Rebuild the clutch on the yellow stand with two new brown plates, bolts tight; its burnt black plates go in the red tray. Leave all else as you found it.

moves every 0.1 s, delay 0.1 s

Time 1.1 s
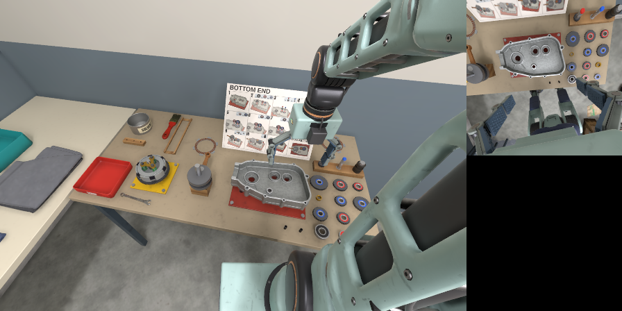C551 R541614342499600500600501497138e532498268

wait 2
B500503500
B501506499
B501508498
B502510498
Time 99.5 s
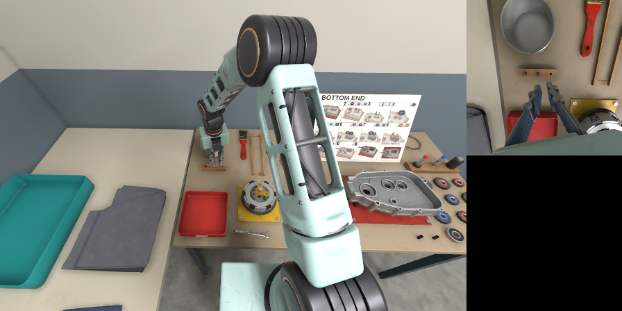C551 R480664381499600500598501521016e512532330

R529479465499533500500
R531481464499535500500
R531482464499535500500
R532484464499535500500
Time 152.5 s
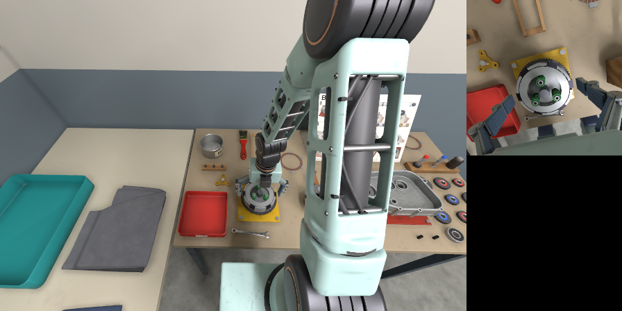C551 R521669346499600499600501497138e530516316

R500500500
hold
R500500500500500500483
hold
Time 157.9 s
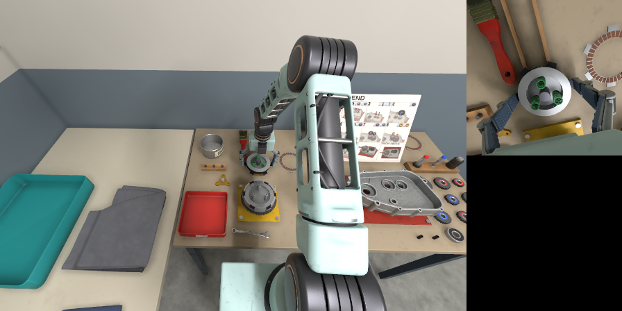C551 R524683392500600500600500497126e534543340

hold
hold
hold
hold
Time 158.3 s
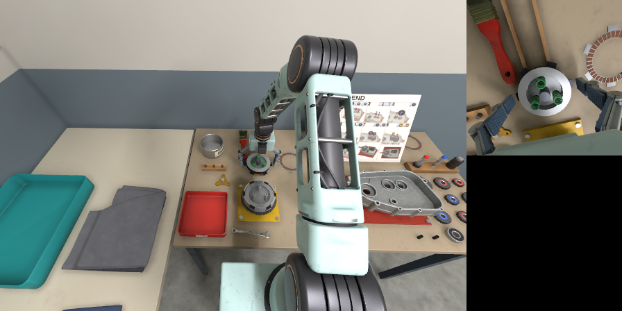C551 R524683392500600500600500497138e534543340

hold
R500490500
R500478499
R500465495
R500458490
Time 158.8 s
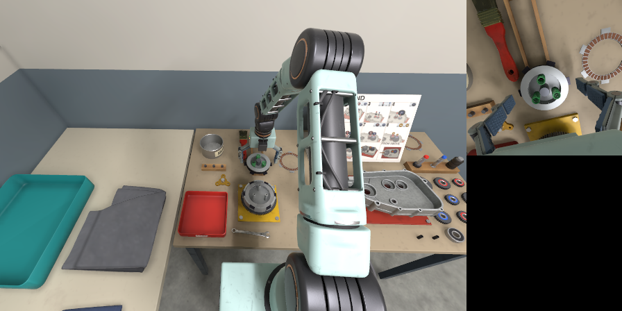C551 R524677392499600500600500497138e534540338

R499458478
R498465467
R497476457
R496486452
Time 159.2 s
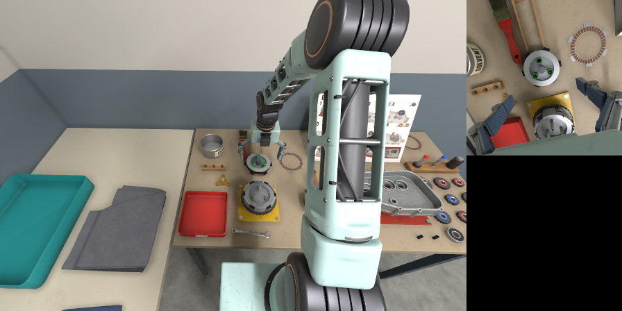C551 R523659378500600500600500497138e534521322

R496493449
R496497448
R496503450499500501500
R496509455
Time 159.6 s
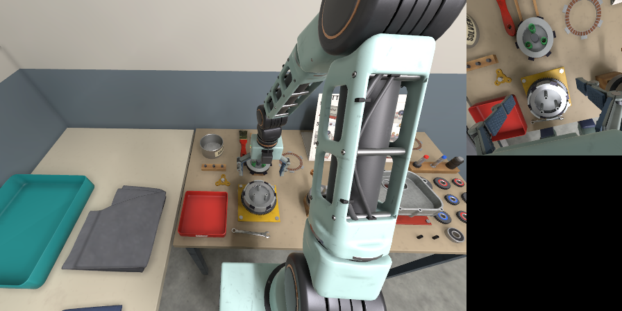C551 R522657358500600501600500497138e532513313

R497515468
R498517482
R500511493
R500504498
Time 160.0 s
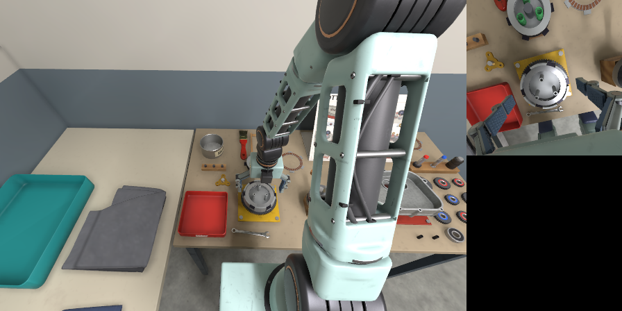C551 R521663346499600500600501497138e531512311

hold
hold
hold
hold
hold
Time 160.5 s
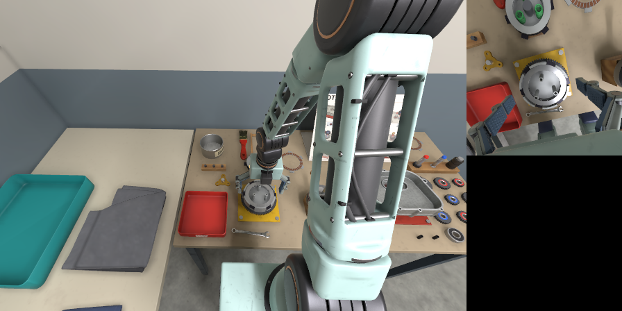C551 R521663346499600500600501497138e531513312

R500507500
R500513500
R500516500
R500514500
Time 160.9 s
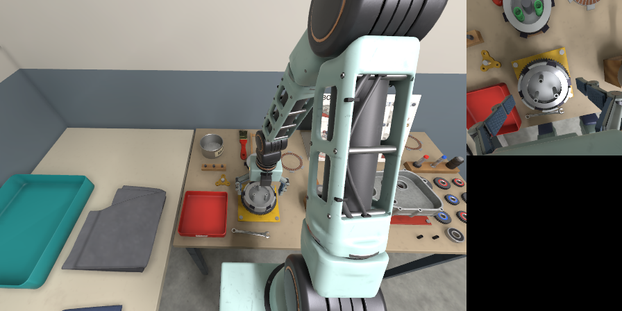C551 R521667346499600499600501497138e530514314

R500509500
hold
hold
hold
R500500500500500500483
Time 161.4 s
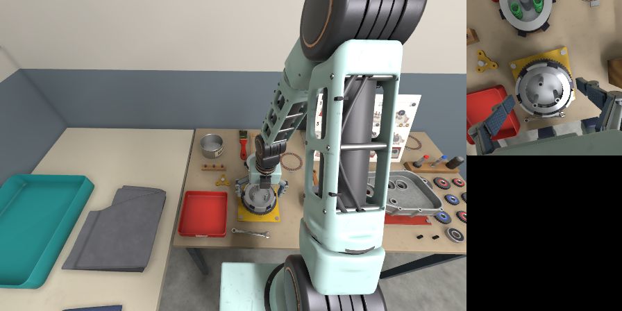C551 R521670346499600500600501497138e529517318

hold
hold
hold
hold
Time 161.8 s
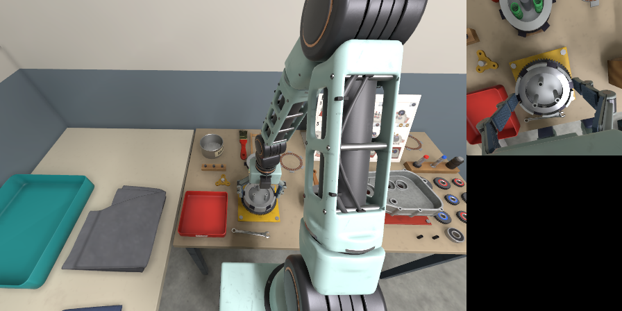C551 R521670346499600500600501497126e529517318

hold
R500500500500500500492
hold
hold
hold
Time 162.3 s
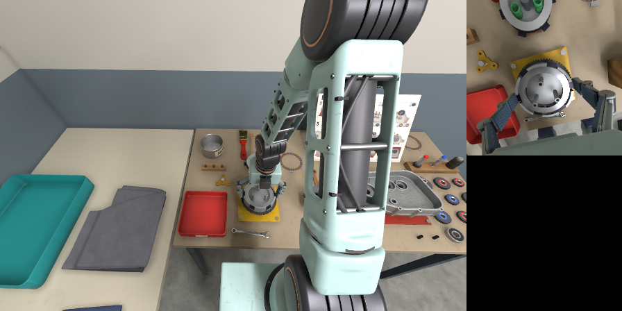C551 R521670346499600500600501497126e529517318

hold
R500493500
R500486500
R498478499500501500500
R495474498499502500500
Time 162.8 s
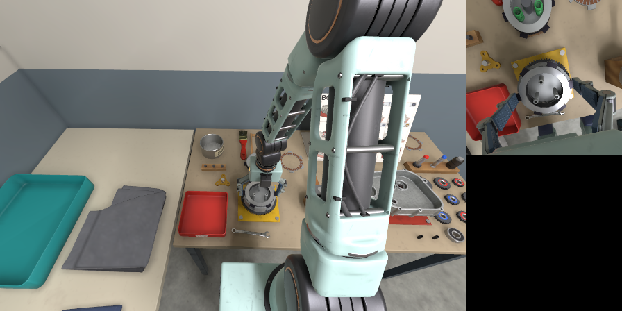C551 R520665346499600500600501496126e530513313

R486474496499506500500
R477479494500510500500
R471488493500513500500
R468495492500514500500
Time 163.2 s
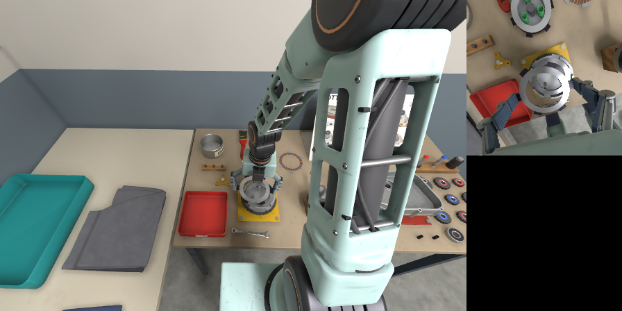C551 R512656344499600500599501483126e525508304

R467500492500515500500
R467502492500514500500
R466505492500514501500
R466506492500515501500
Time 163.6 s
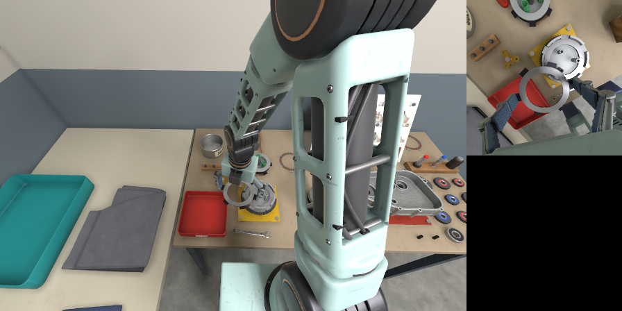C551 R497657340500600499592500462126e516509303

R467507491500515501500
R468507491500514500500
R468508492500514500500
R470510493500513501500
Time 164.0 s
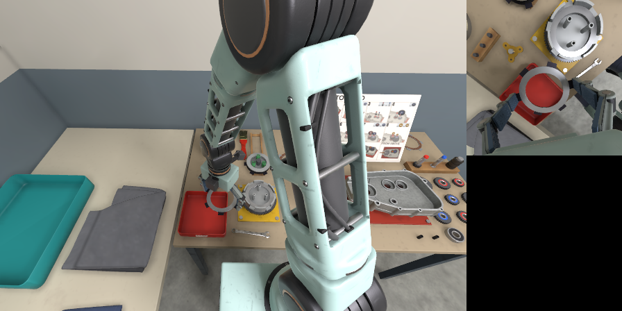C551 R485659337500600499583500444126e508511303

R474511494500511501500
R480511495500509500500
R484511496500507500500
R488511497500505501500
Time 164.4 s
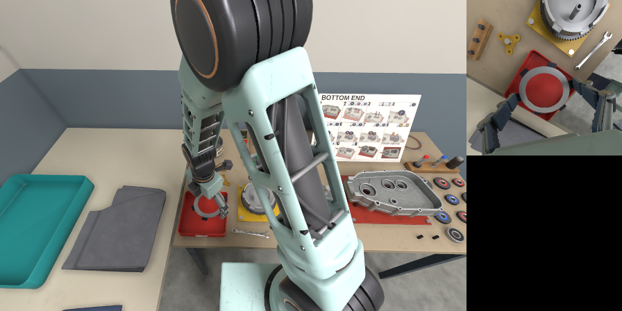C551 R475664334500600499573500432126e498515303

R491511497500503501500
R494511498500503500500
R496511499
R498509500
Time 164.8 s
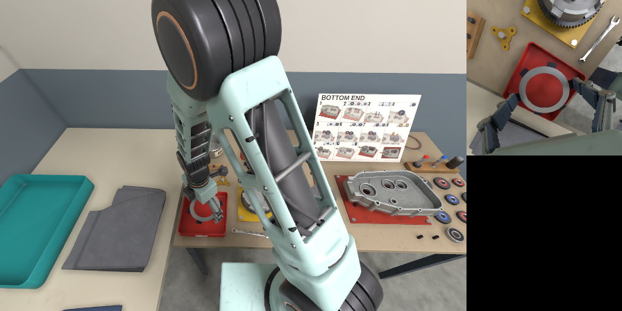C551 R471669333500600499569500428126e493518305

R499505500
hold
R500500500
hold
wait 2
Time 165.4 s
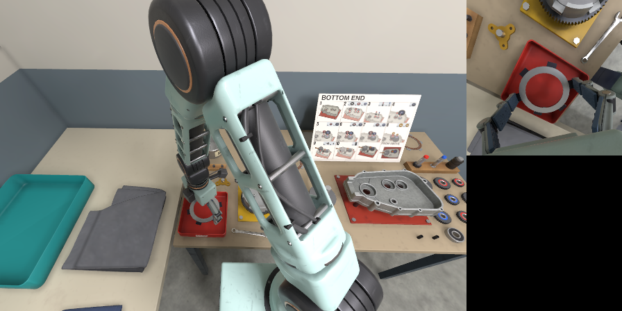C551 R471671333499600499569500428126e491520307

hold
R500504500
R499509500
R499512500
R499512499
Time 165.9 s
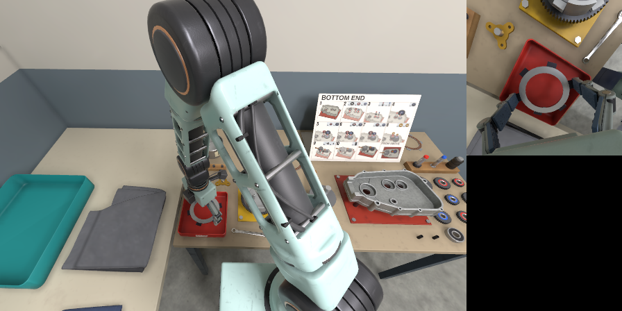C551 R470674333500600499569500428126e490522308

R499512499
R499512500
R499512500
R499512500
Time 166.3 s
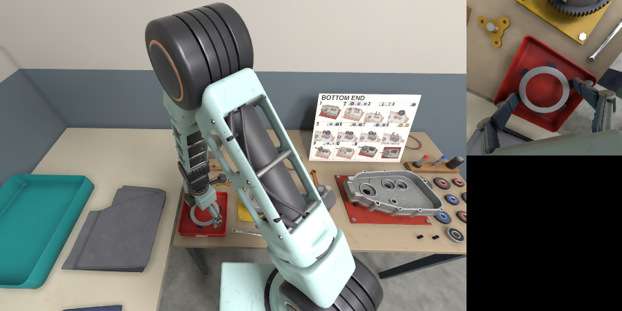C551 R470680333500600499569499428126e487525311

R499510500
R500508500
R500505500
hold
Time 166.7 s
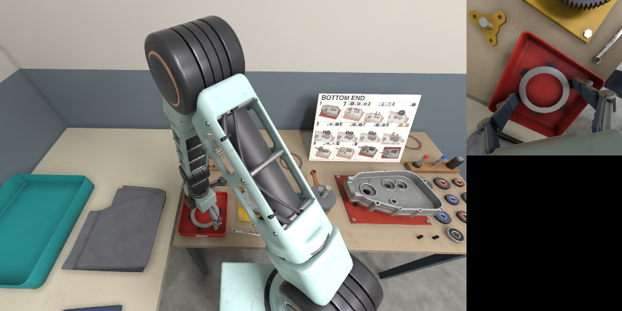C551 R470684333500600499569500427126e485529313

hold
hold
R501500500500500500512
hold
hold
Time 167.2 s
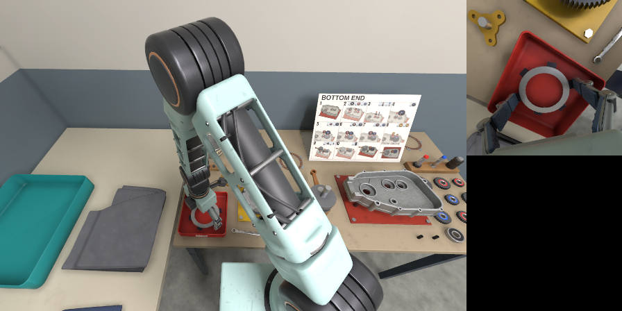C551 R470684333499600499569500427129e485530314

hold
R500497500
R500492500
R500488499
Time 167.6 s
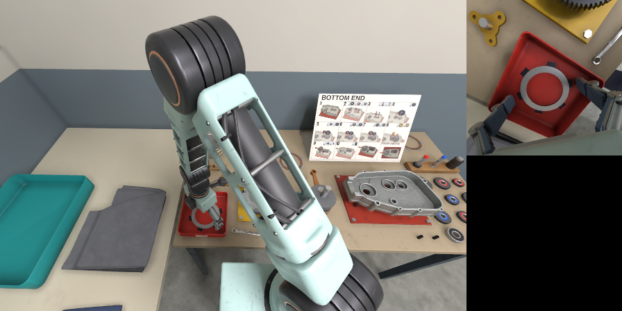C551 R470683333499600499569500428138e486529313

R500487500
R500490500
hold
hold
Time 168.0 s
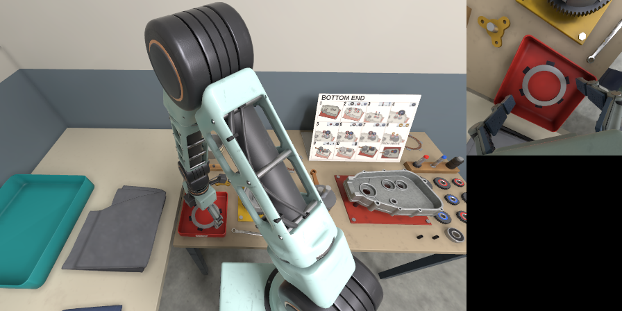C551 R470678333499600499569500428138e487525311

hold
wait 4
R499500500502493500476
R499501500504484499500
R500503499506476497500
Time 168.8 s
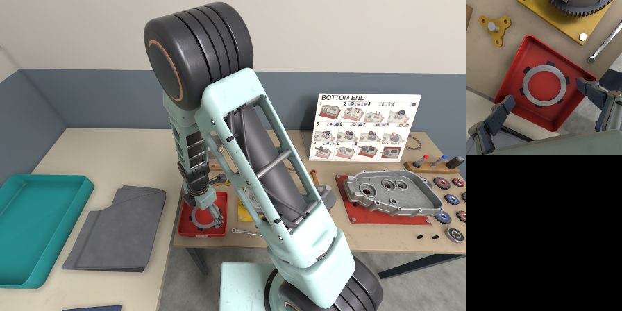C551 R470679333499600500572501430137e487525310

R500505498506471496500
R500505498506472496500
R500505499505479496500
R500507500503489498500
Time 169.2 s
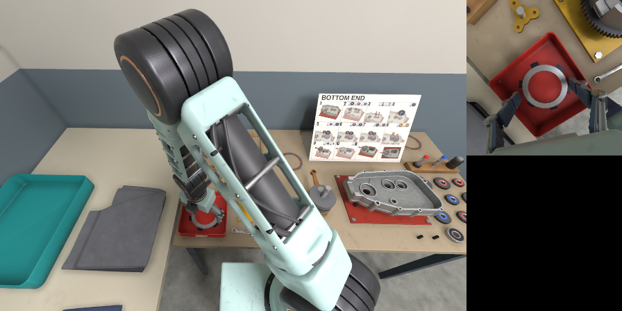C551 R470680332502600509593501463114e481526305

R500509501501497499500
R500506500
hold
hold
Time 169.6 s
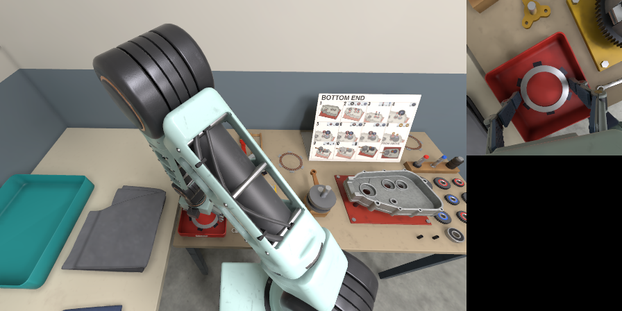C551 R470683332504599512596500473114e477529303

hold
R501500500500500500491
hold
hold
hold
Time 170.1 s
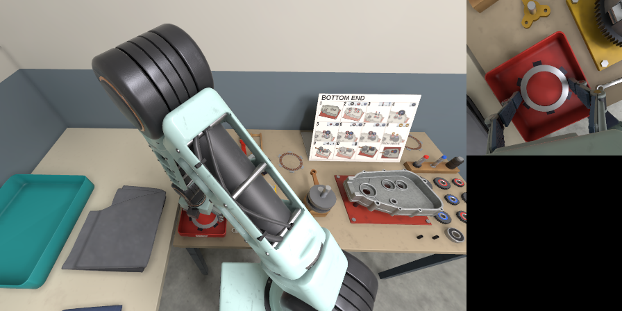C551 R470683332504599512596500473108e477528303

hold
hold
R500499501500500500495
R500494501
R500489500
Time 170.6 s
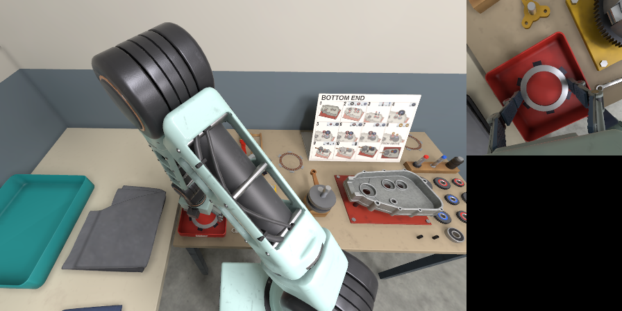C551 R470683332504599512596500473108e477528303

R500487500
R500492500
hold
hold
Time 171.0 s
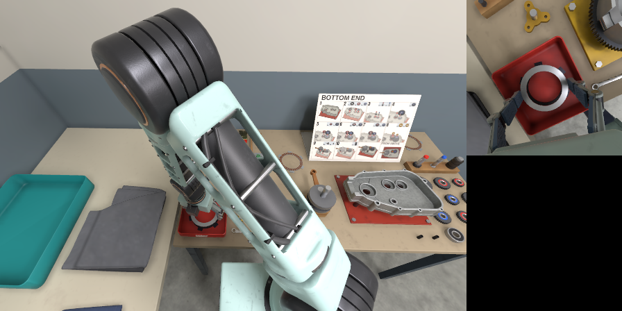C551 R470678332503599512596500473108e479525301

hold
hold
R500489500
R501477501e519483494
R508466506499502500500e530476494
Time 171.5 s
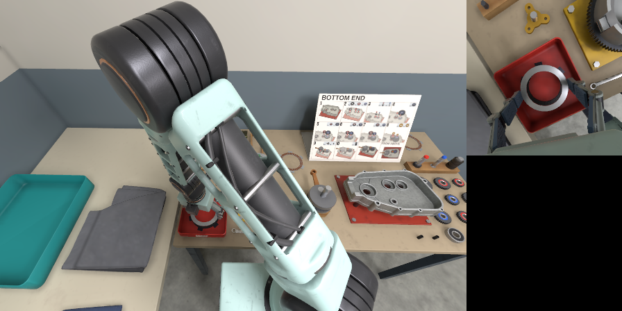C551 R470674333503599512596500473108e483521299

R518462512499505499500e536474494
R528465519499508499500e538478498
R536473525499510500500e534485502
R540481529499511500500e530491506
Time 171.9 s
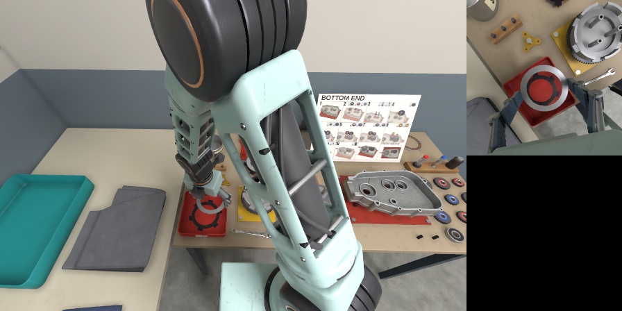C551 R481659340505599510593499463108e499512298

R542487530500511500500
R543491530500511499500
R543493530500512499500
R544495531500512500500
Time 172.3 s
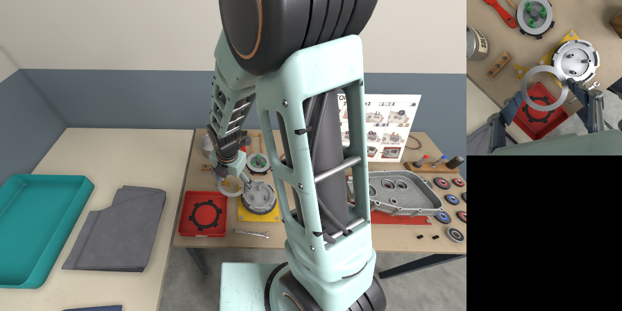C551 R497655352506599508586499449108e507510302

R544497530500512500500
R544498530501512499500
R544499531501511499500
R543500531501511499500
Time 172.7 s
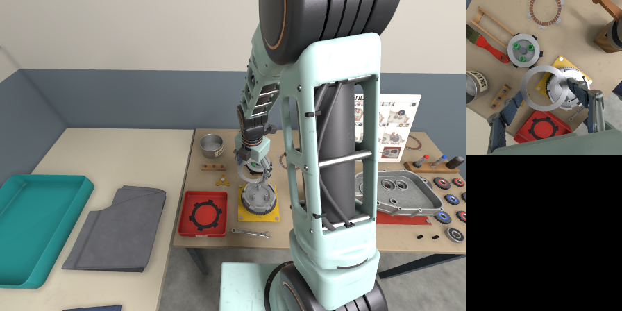C551 R516654365508599507576499435108e515512308

R544500530501512499500
R543501530501512500500
R543503530501511500500
R543507530501511499500
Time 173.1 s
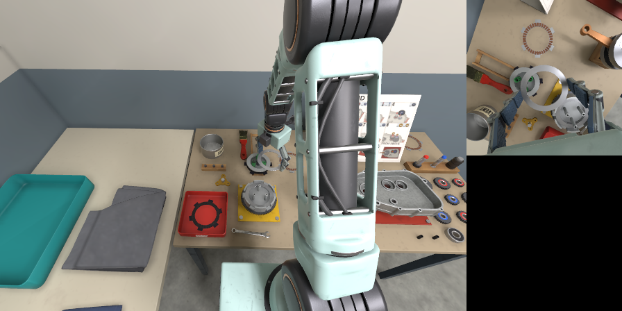C551 R536654378509599506563499422108e523516316

R542510530501511499500
R541515528501511499500
R539521527501510499500
R534530523501509499500
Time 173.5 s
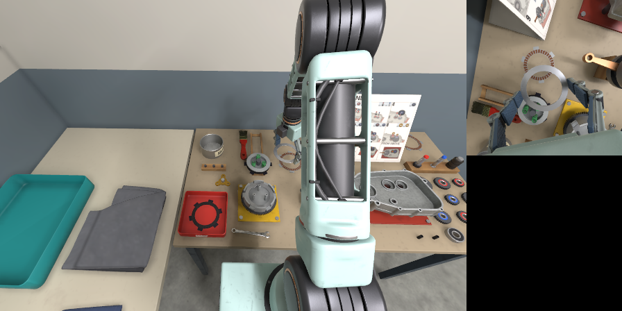C551 R554660391511599504549499413108e529525327

R526536518501507500500
R514533511502504500500
R505525505
R500513501
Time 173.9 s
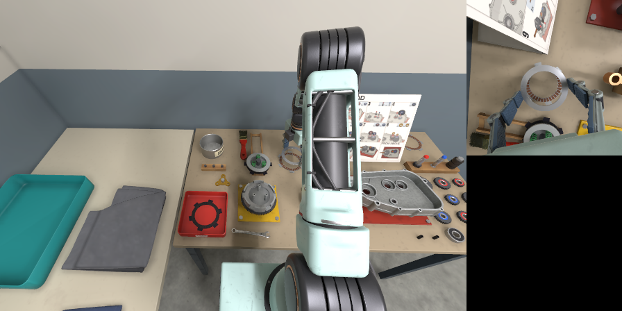C551 R563675398511599504541500409108e536540338

R500504500
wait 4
R500500500
hold
hold
R499506500
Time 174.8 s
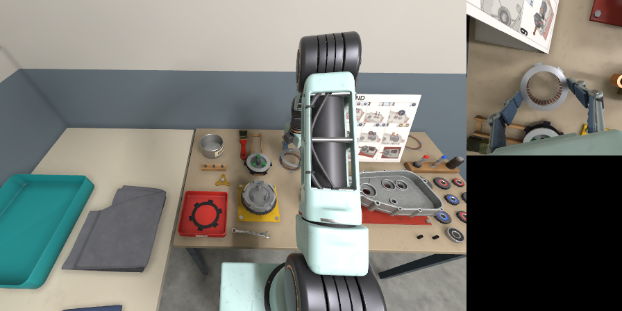C551 R563676398511599505541500409108e536541339

R499513501
R498516501
R499515501
R499511500
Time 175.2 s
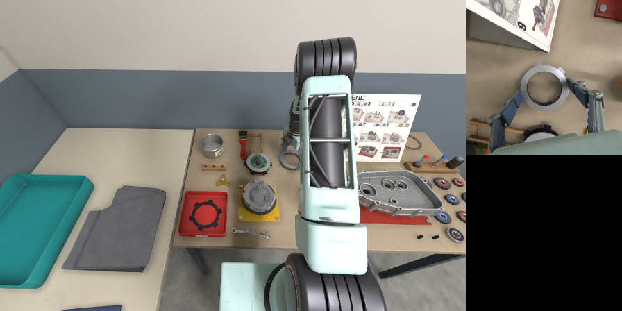C551 R563681398511599505541500409108e536544340

R500508500
hold
hold
hold
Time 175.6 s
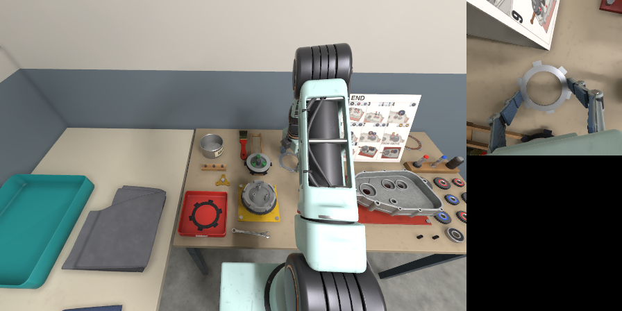C551 R563684398511599505541500409108e536547342

R500501500500500500530
hold
hold
hold
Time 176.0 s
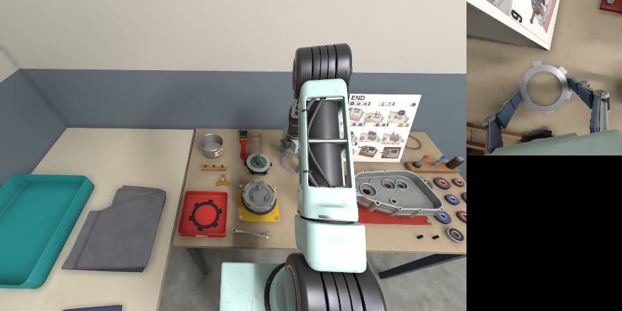C551 R563684398511599505541500409123e536547342

hold
hold
R500500500499498501500
R500501500498491502500
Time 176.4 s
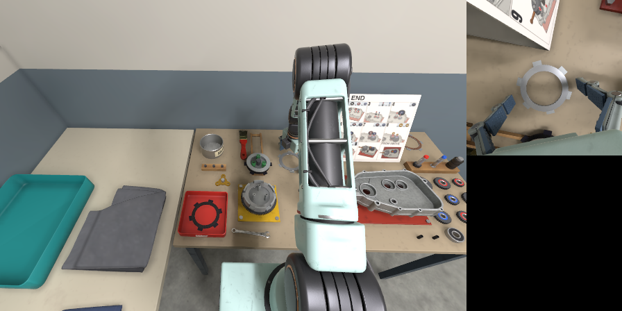C551 R563684398511599505541500409138e536547342

R501502500497483503500
R501504500495474505500
R502505500495470506500
R502506500496475506500
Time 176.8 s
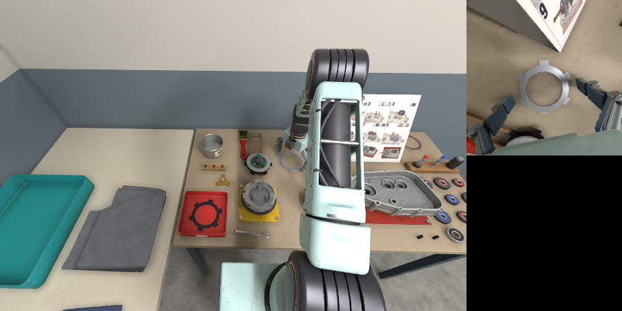C551 R563685398504600502567498426138e543548342

R501505500498484504500
R500503500499492502500
hold
hold
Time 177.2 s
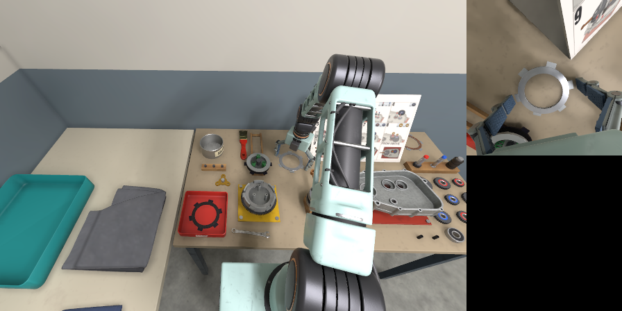C551 R563687398499600499581500442138e551551342

R500500500500501500483
hold
hold
hold
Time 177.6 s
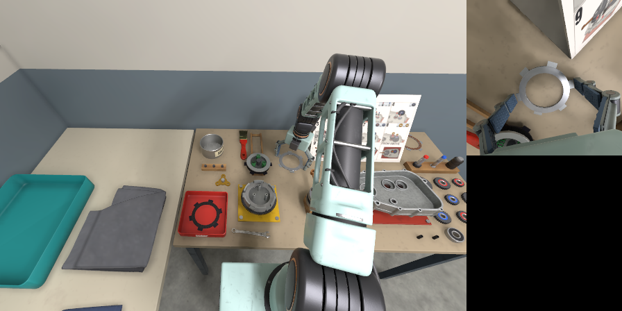C551 R563686399499600500581501441127e551551342

hold
hold
R500504499500500500492
hold
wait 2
